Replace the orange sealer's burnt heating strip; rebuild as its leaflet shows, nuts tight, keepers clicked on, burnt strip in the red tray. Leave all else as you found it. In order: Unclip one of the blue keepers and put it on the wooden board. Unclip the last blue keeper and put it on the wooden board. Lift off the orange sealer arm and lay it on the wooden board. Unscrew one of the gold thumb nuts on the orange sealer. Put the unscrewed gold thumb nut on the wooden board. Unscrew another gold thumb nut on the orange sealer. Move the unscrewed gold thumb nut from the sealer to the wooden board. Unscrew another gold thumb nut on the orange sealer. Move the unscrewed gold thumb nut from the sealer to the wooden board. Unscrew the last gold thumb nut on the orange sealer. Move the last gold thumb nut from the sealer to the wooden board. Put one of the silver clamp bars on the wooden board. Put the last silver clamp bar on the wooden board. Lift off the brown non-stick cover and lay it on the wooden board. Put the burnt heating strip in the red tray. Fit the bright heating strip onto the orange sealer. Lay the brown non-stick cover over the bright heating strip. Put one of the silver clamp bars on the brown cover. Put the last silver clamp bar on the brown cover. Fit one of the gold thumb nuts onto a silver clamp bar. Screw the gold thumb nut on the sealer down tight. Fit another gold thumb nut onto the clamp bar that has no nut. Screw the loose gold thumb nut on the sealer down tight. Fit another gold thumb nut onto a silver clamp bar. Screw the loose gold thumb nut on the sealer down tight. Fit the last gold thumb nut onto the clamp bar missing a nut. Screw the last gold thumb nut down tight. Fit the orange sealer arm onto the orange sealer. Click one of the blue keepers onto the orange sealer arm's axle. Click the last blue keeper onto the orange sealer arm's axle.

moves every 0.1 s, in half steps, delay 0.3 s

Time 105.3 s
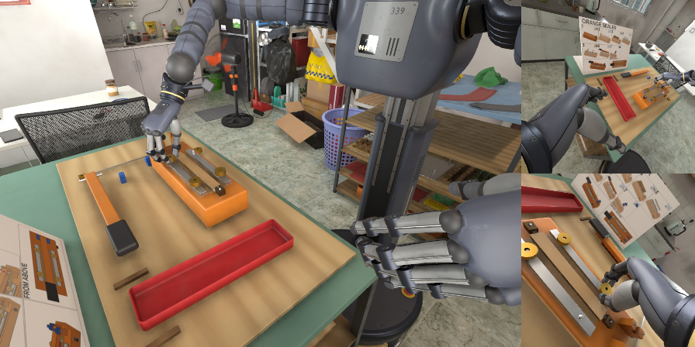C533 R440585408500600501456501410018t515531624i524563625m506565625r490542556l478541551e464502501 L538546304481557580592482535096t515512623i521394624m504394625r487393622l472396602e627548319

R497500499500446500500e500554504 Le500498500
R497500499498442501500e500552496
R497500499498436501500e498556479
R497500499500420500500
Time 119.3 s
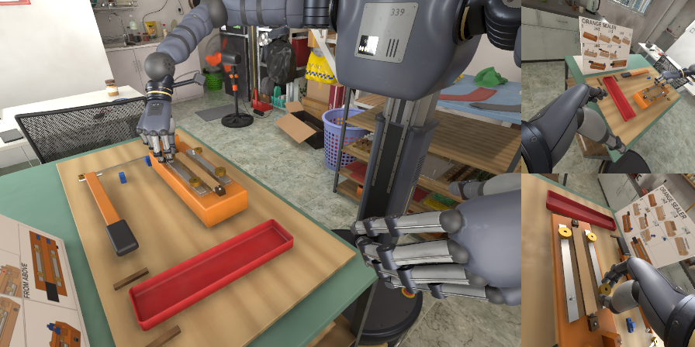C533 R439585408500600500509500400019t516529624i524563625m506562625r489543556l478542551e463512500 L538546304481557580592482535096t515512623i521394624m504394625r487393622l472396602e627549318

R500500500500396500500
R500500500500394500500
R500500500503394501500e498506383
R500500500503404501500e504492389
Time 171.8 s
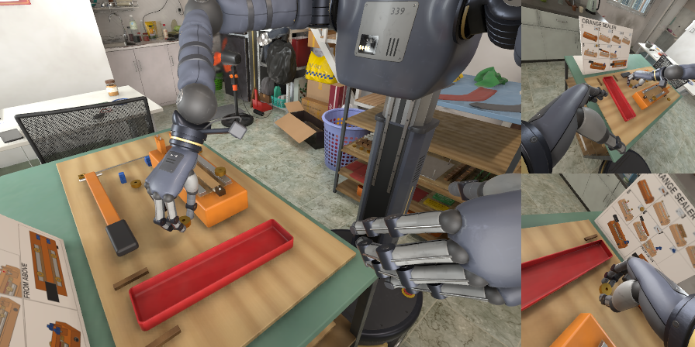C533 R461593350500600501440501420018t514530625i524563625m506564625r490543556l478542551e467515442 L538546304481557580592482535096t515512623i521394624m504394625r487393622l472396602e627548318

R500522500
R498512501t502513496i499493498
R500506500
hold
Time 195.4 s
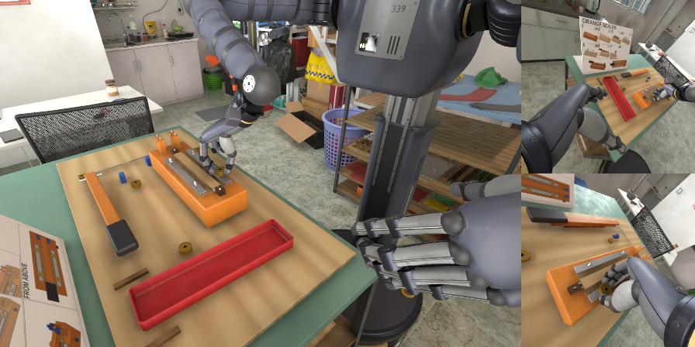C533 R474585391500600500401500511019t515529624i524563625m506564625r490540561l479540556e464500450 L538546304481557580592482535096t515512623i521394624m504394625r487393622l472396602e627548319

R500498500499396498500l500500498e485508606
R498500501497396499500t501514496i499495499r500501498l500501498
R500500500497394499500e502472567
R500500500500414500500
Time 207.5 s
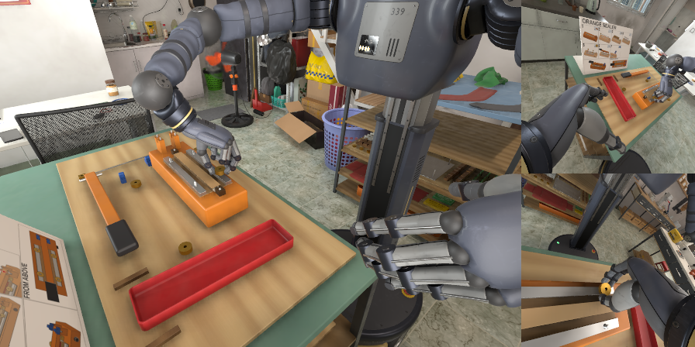C533 R474585391501600499599499517018t515530625i524563625m507563625r490542556l478541551e462516456 L538546304481557580592482535096t515512623i521394624m504394625r487393622l472396602e627548318

R500500500500548500500t500498500i500502500m500502500e491496541
R498502501500586500500t500497500i500503500m500503500
R499500503500604500500t500497500i500504500m500505500e487488593
R500498504500606500500m500503500
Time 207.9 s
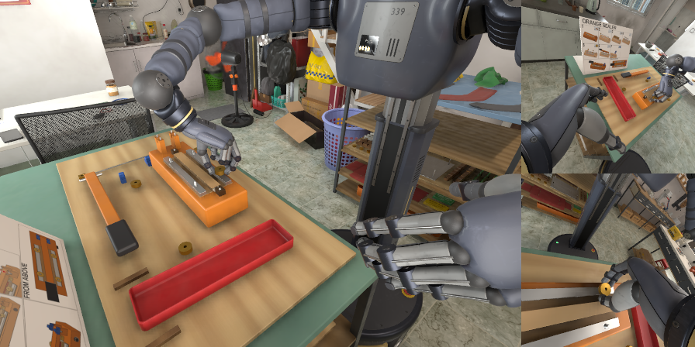C533 R474585390500600500600500508021t514528625i525565626m507564626r490542556l478541551e462516460 L538546304481557580592482535096t515512623i521394624m504394625r487393622l472396602e627548318

R501496502498598501500r500498503l500499501
R502498499498590501500i499500500r500498506l501498505e500464559
R499500498497576499500r500499505l500499504e499452537
R500500500497558499500r500500503l500500504
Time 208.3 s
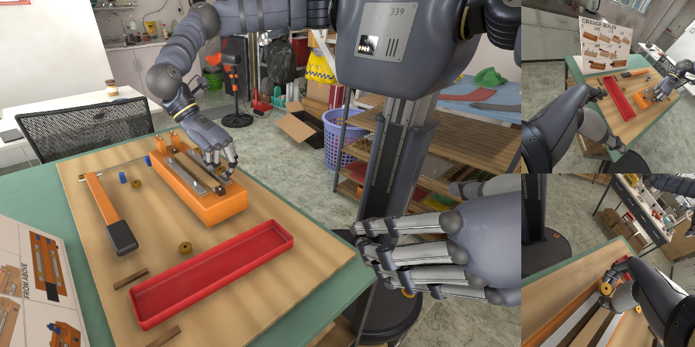C533 R474585391500600501577501437028t514525625i525569626m507568626r490542556l478541551e460513480 L538546304481557580592482535096t515512623i521394624m504394625r487393622l472396602e627548318

R501500502500546500500r500500502l500499504
R500500500500544500500r500500502l501499504e502456492
R500498500500542500500r500500502
R503498501500542500500r500500502
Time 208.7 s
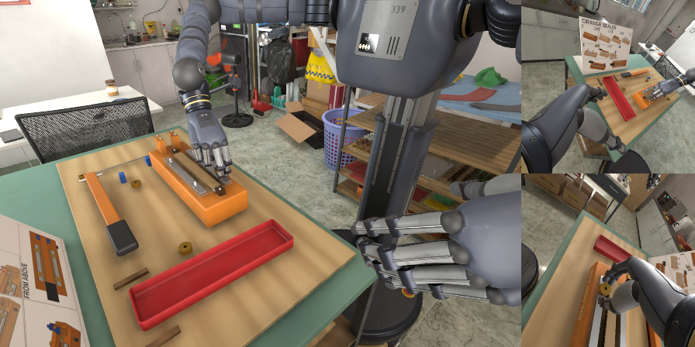C533 R474585391500600500535500406029t514524625i524568626m507568626r490541562l478540556e460503485 L538546304481557580592482535096t515512623i521394624m504394625r487393622l472396602e627548319

R503500501500544500500r500500502l500500501e501496497
R500500500500546500500r500500502
R498500501500548500500
R498500501500550500500
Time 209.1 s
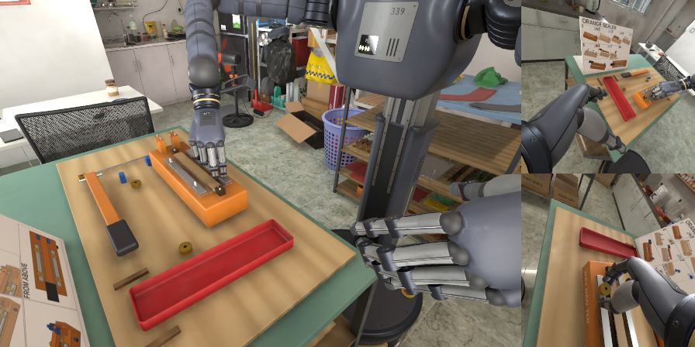C533 R474585391500600500504500400029t514524625i524568626m507568626r490541564l479539559e461497483 L538546304481557580592482535096t515512623i521394624m504394625r487393622l472396602e627548318

R499500498500568500500
R501500497500590500500e497536461 Le500500500
R501500497500600500500
R499500498501604502500e500526416
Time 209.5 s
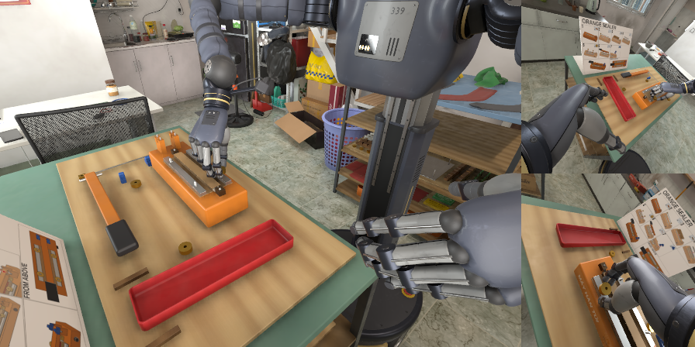C533 R474585391500600501465501406029t514524625i524568626m507568626r490541566l479539560e460506484 L538546304481557580592482535096t515512623i521394624m504394625r487393622l472396602e627548318

R500500500501606502500
R502500499503608501500e513528402
R503500501502608499500
R503502501503606501500e524516410
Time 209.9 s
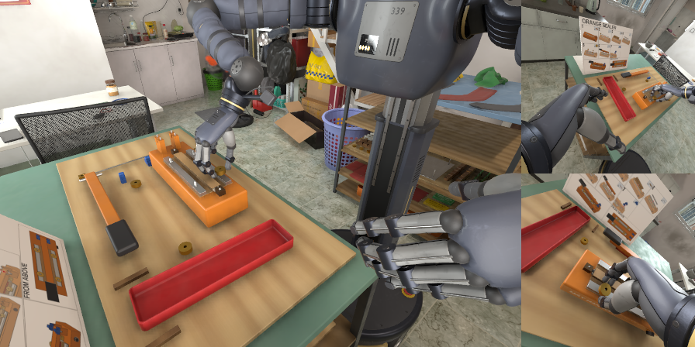C533 R474585391500600499410500457029t514524625i524568626m507568626r490541566l479539560e460513468 L538546304481557580592482535096t515512623i521394624m504394625r487393622l472396602e627548318

R503504501504606498500e526478409
R502500499504604498500e526456418
R500496500503582501500e520458444
R500496500502554499500e513468466
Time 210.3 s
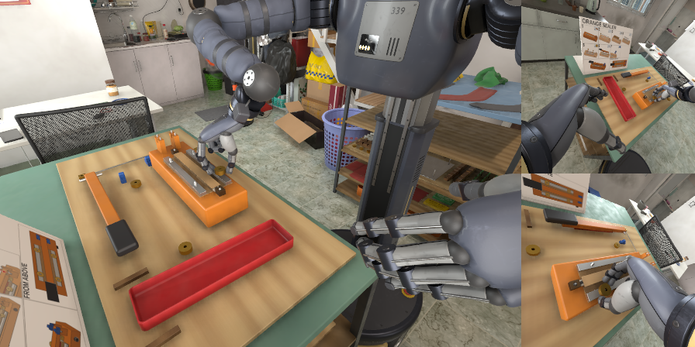C533 R474585391500600499407500536029t514524625i524568626m507568626r490541566l479539560e465515449 L538546304481557580592482535096t515512623i521394624m504394625r487393622l472396602e627548318

R501498502501528497500
hold
hold
hold
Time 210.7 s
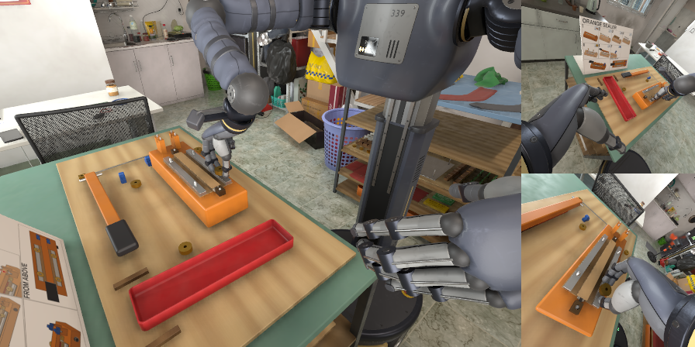C533 R474584390500600500439500579029t514524625i524568626m507568626r490541566l479539560e468508440 L538546304481557580592482535096t515512623i521394624m504394625r487393622l472396602e627549318

hold
hold
R500498500t501508500i500494500m500494500e501490497
Re503482496
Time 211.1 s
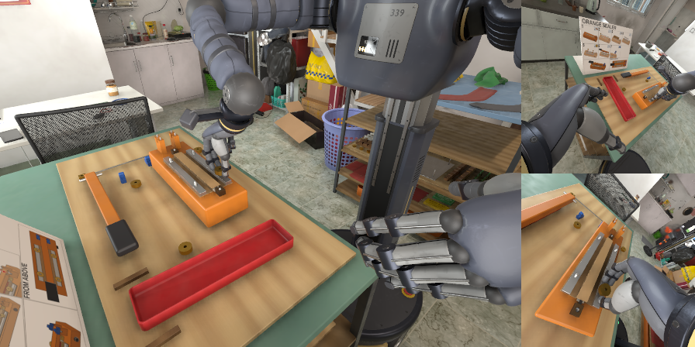C533 R474585391501600500440500580029t514524625i524568626m507568626r490541566l479539560e468508440 L538546304481557580592482535096t515512623i521394624m504394625r487393622l472396602e627549318

R500498500500498500500t501507500i500494500m500494500
R500500500501492502500t500504499i500498500m500498500e503484496
R500500500500480500500t501509497i499497499m499497498r500500499l500500499e499480503
R500500500500464500500t501514496i499495498m499495497r500500497l501500497
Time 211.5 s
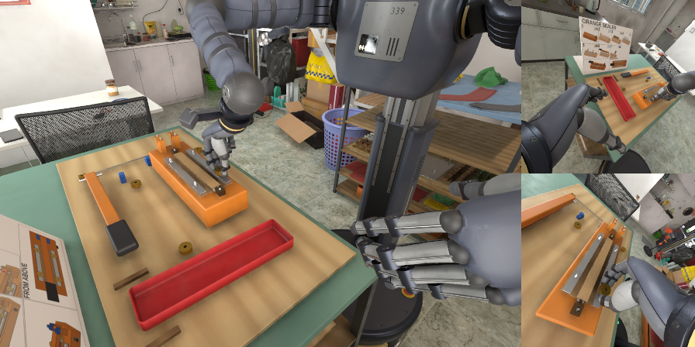C533 R474584391501600500440500580021t515528626i524564626m507564626r490541566l479539560e468506440 L538546304481557580592482535096t515512623i521394624m504394625r487393622l472396602e627548318

R498500501500434500500t501517495i499492498m499493497
R498500501500406500500r500500497l501501497
R498498501498396501500i499493498r500500497l501500497
R498500501497396499500l500500498
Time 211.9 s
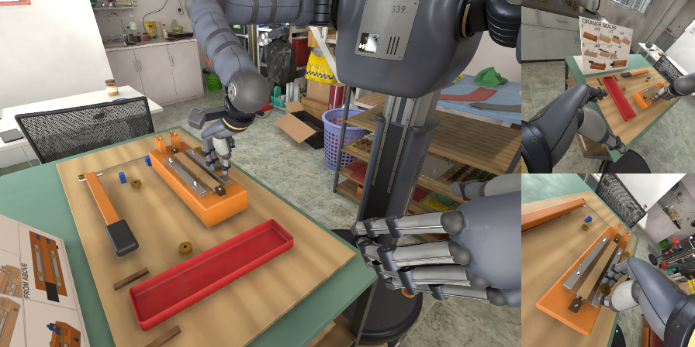C533 R474584390500600500423500564019t515529625i524564626m506564625r490541564l479539558e467502442 L538546304481557580592482535096t515512623i521394624m504394625r487393622l472396602e627548319

R498500501500396500500r500500497l500500498e481472574
R498500501500394500500
R498500501499394498500t500516495r499501497l500501498e480510611
R497500499499396498500
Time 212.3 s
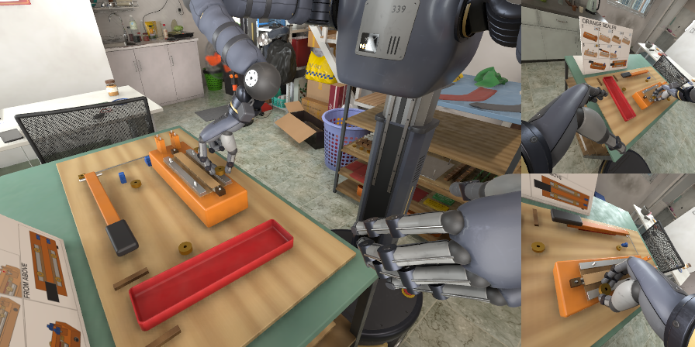C533 R474584391500600500400500490019t515529625i524563626m506563625r491540561l479539555e463496455 L538546304481557580592482535096t515512623i521394624m504394625r487393622l472396602e627548318

R497500499497396499500
R500500500497400499500r500501498l500501499e505462547
R499500498499430498500
R499500498499464498500
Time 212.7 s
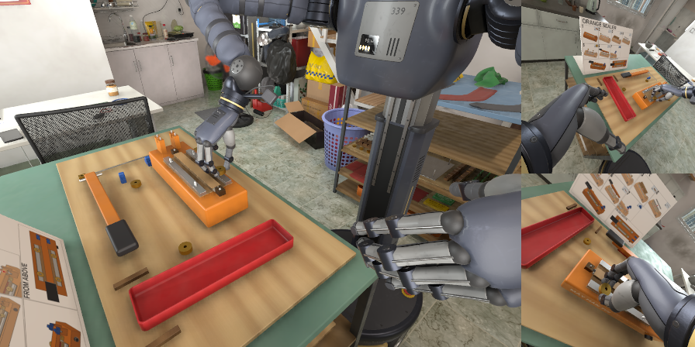C533 R474584391500600501439501421019t515529625i524563626m506563625r490541558l479540553e460496476 L538546304481557580592482535096t515512623i521394624m504394625r487393622l472396602e627548318

R499498498500478500500
R499500498500478500500
R499500498500478500500
R499498498500480500500
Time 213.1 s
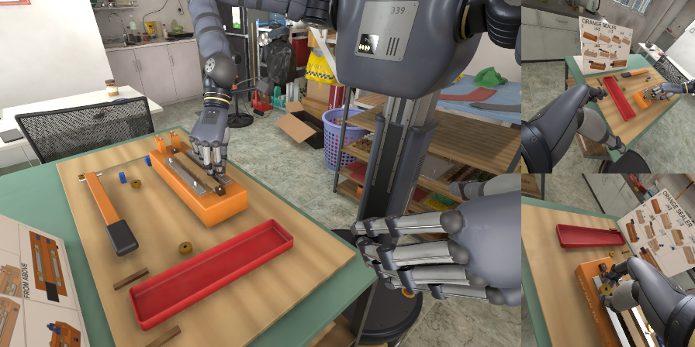C533 R474584391500600500480500402019t515529625i524563626m506563625r490542556l478541552e462488477 L538546304481557580592482535096t515512623i521394624m504394625r487393622l472396602e627548318

R499500498500480500500e508474482
R500500500500480500500e504488491
R498500501500480500500e501498497
R497500499500478500500e497508504
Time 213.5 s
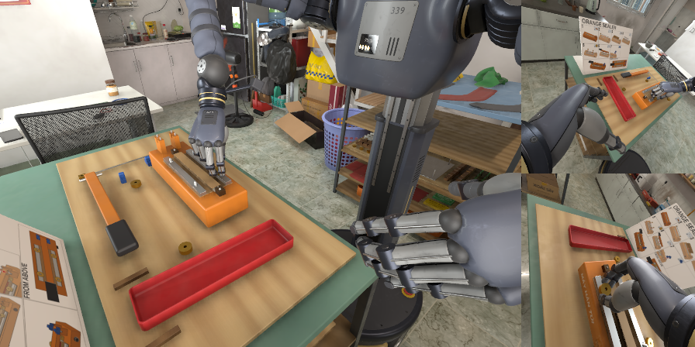C533 R474584391500600500497500400019t515529625i524563626m506563625r490542556l478541552e464482473 L538546304481557580592482535096t515512623i521394624m504394625r487393622l472396602e627548318

R499500498500476500500
R499500498500474500500e485554535
R499500498499472498500
R500500500499470498500
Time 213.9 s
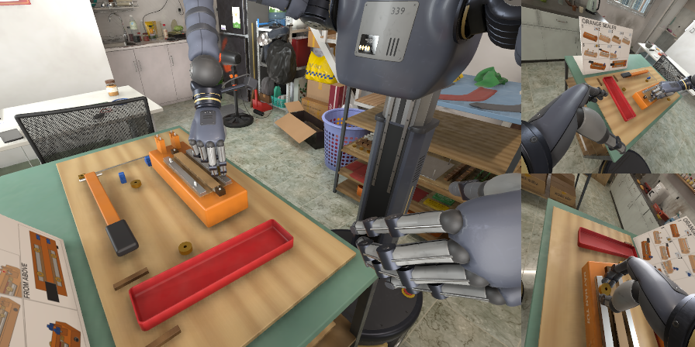C533 R474584391500600500513500401019t514529625i524563626m506563625r490542556l478541552e463485474 L538546304481557580592482535096t515512623i521394624m504394625r487393622l472396602e627548318

R500500500500472500500e493560524
R500500500500472500500t500515496i499493498m501494498r500501499l500501499
R500500500500472500500e498542508
R500500500500456500500e497560499 Le497504499
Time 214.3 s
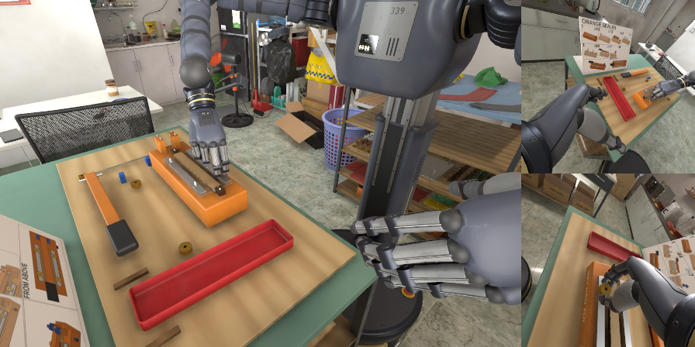C533 R474584391500600500534500406019t514529625i524563626m506563625r490542556l478541552e460498482 L538546304481557580592482535096t515512623i521394624m504394625r487393622l472396602e627548318

R500500500500426500500e499574478
R500500500500404500500
R500502500500396500500e503528417
R501500497500394500500
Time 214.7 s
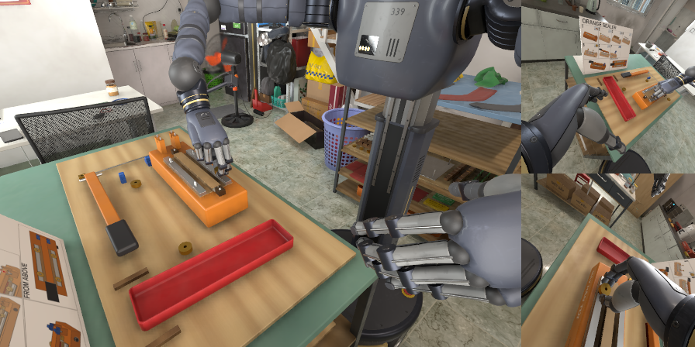C533 R474584391500600500561500421019t514529625i524563625m507564626r490543555l478542551e460511481 L538546304481557580592482535096t515512623i521394624m504394625r487393622l472396602e627548318

R501500497500394500500e514506399
R500500500500414500500
R500500500501456502500
hold
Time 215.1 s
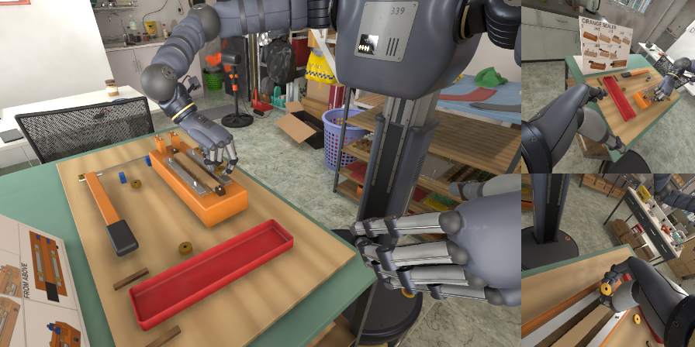C533 R474584391500600499599500488019t513529625i524563625m507564626r490543555l478542551e461516462 L538546304481557580592482535096t515512623i521394624m504394625r487393622l472396602e627548318

hold
Rt502515496m499493497
R500498500
hold
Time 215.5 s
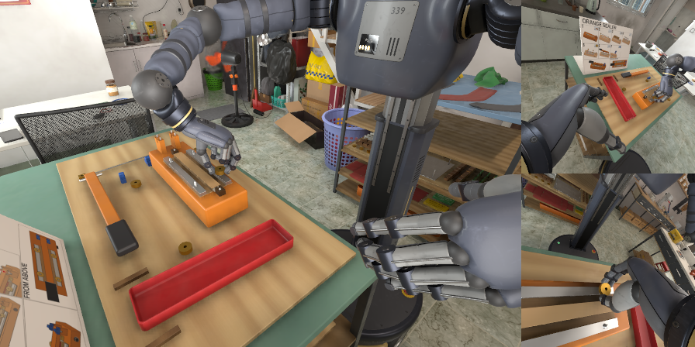C533 R474584391501600499598500517019t513529625i524563625m507564626r490543555l478542551e462516456 L538546304481557580592482535096t515512623i521394624m504394625r487393622l472396602e627548318

R500494500
R500490500
R500490500
R501490502
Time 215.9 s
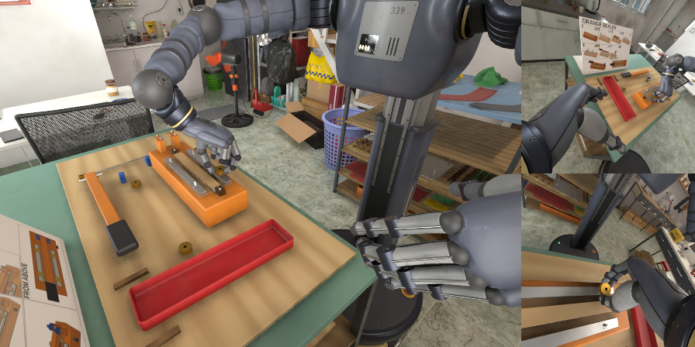C533 R474584391500600500599500517019t514529625i524563626m506564626r490543555l478542551e462515456 L538546304481557580592482535096t515512623i521394624m504394625r487393622l472396602e627548319

R501490502
R500492500
hold
hold
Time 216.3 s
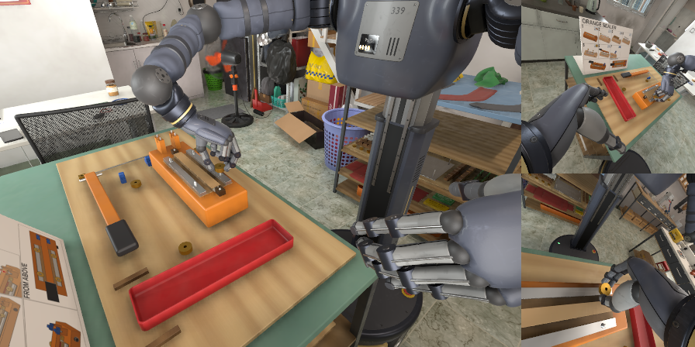C533 R474582391500600500599500517019t514529625i524563626m506564626r490543555l478542551e462514457 L538546304481557580592482535096t515512623i521394624m504394625r487393622l472396602e627548319

Rt503515496i498492497
hold
hold
hold
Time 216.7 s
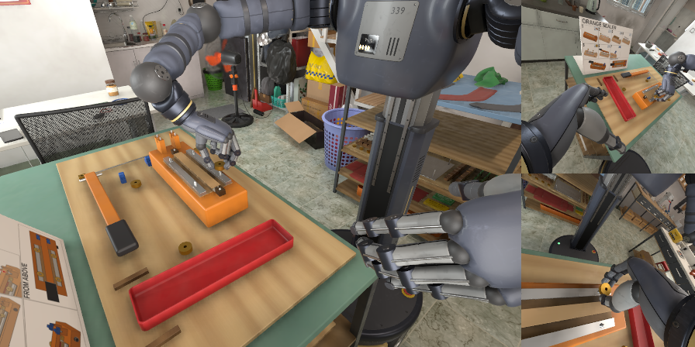C533 R474581391500600500599500517019t514529625i524563625m506564626r490543555l478542551e462514457 L538546304481557580592482535096t515512623i521394624m504394625r487393622l472396602e627548318

R504492498
R508486493500504500500
R525488480500526500500
R544492463500552500500e496494514
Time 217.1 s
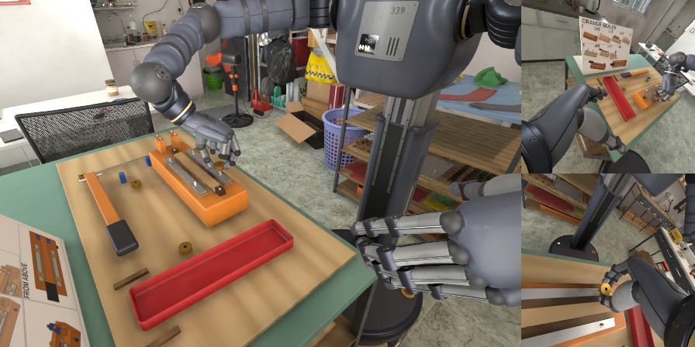C533 R474581391500600500599500517019t515529625i523563625m506563625r490543555l478542551e462514457 L538546304481557580592482535096t515512623i521394624m504394625r487393622l472396602e627548318

R561496449500572500500e495490516
R574496439500584500500e496488514
R577498436500588500500e498484508
R575498437498586501500e501458490 Le500500500
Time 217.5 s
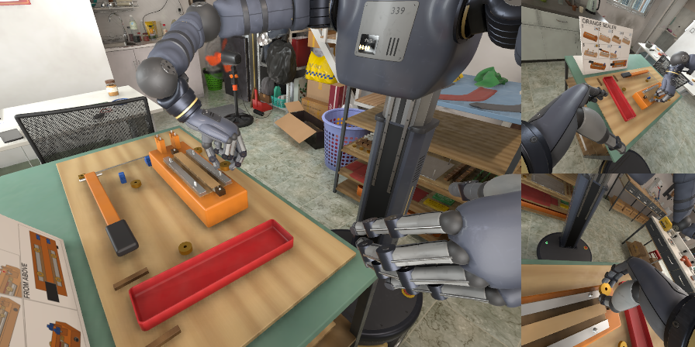C533 R481579384500600500599500490019t515529625i523563625m506563625r490543555l478542551e462513459 L538546304481557580592482535096t515512623i521394624m504394625r487393622l472396602e627548318

R565498447497570499500e506440474
R552498458497554499500
R545500465497548499500t501515496i499492498
R539502467497546499500
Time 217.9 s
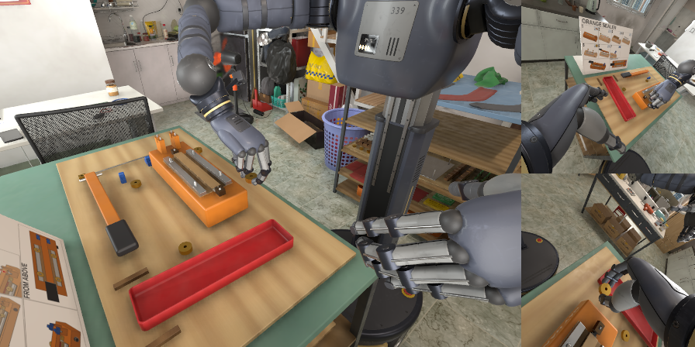C533 R497579371499600501574501433019t515529625i523563625m506563625r490543555l478542551e462504456 L538546304481557580592482535096t515512623i521394624m504394625r487393622l472396602e627548318

R533508473500538500500
R529512478500532500500
R528516480500528500500e526478456
R526516481500528500500e499534482
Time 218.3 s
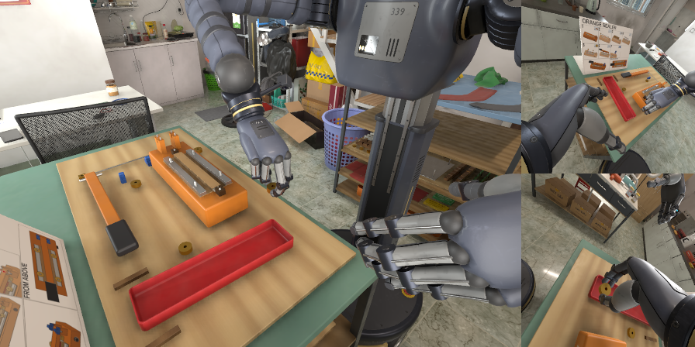C533 R507579363500600500546500411019t515529625i523563625m506563625r490543555l478542551e468489444 L538546304481557580592482535096t515512623i521394624m504394625r487393622l472396602e627548318

R523518479499528498500e487564493
R525524475500534500500e490586490
R540546465501550502500e505614468
R552562454498560501500e530614445
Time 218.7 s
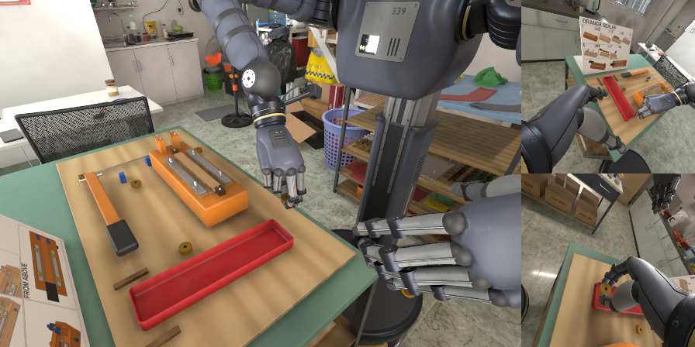C533 R513583358500600501526501403019t515529625i523563625m506563625r490543555l478542551e470493438 L538546304481557580592482535096t515512623i521394624m504394625r487393622l472396602e627548318

R550560455498558501500
R541552466498546501500
R524540482498526501500
R511528494498510501500
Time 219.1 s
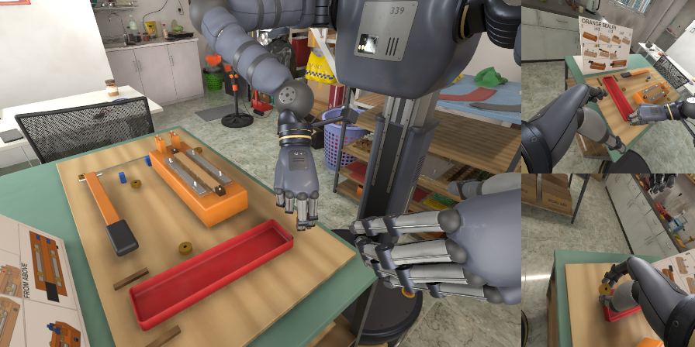C533 R522594350501600501488501401019t515529625i523563625m506563625r490543555l478542551e476515428 L538546304481557580592482535096t515512623i521394624m504394625r487393622l472396602e627548318

R503518501t500515496
R501512502
hold
hold
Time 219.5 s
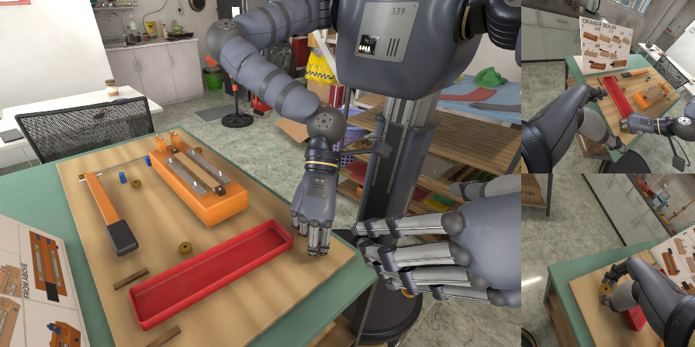C533 R527602346500600500471500404019t515529625i523563625m506563625r490543555l478542551e481523423 L538546304481557580592482535096t515512623i521394624m504394625r487393622l472396602e627548318

hold
Rt501513497i499493498
Rt501506499i500497499m500497499
Rt500499500i500501500m500501500
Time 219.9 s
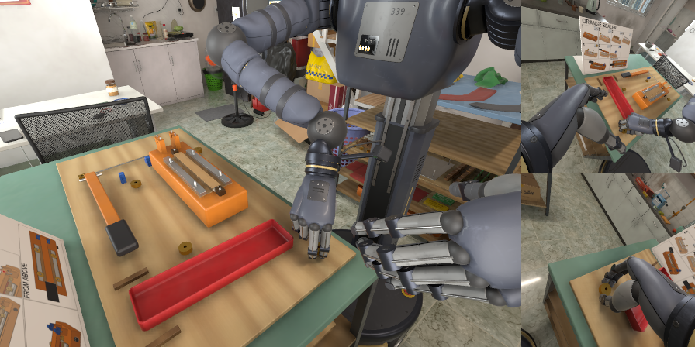C533 R527603346500600500471500404019t514529625i523563625m506563625r490543555l478542551e481524423 L538546304481557580592482535096t515512623i521394624m504394625r487393622l472396602e627548318

Rt500499500i500502500m500502500
Rt500498500i500503500m500503500
Rt500497500i500504500m500504500
Rt501495499i500505500m500505500r500499502l500499501
